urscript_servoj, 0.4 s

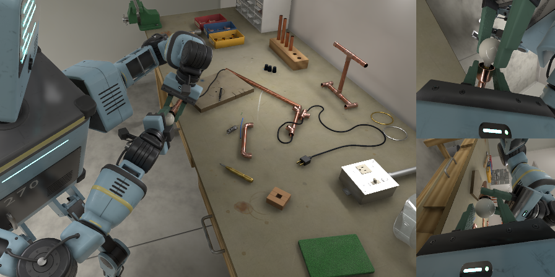R joints 101 -16 -83 88 -77 25 53, 250 358 134, -40 90 -18, -17 12 98, 50. L joints -49 77 99 131 131 -109 -29, 234 389 122, -27 -37 -89, -87 -31 39, 31. Torso joints 383. Camera 824 -194 727, -46 60 -65, 81 59 -3
servoj([1.7626, -0.2801, -1.4486, 1.5402, -1.3387, 0.4318, 0.9189]) # right
rq_move(139) # right
servoj([-0.8475, 1.3413, 1.7257, 2.2849, 2.2781, -1.8994, -0.4986]) # left
rq_move(182) # left
set_torso([0.383])

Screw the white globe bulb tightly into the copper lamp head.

servoj([1.6847, -0.2926, -1.3869, 1.5386, -1.4412, 0.5138, 0.1101]) # right
servoj([-0.8474, 1.3442, 1.7271, 2.2852, 2.2789, -1.9008, -0.4948]) # left
rq_move(255) # left
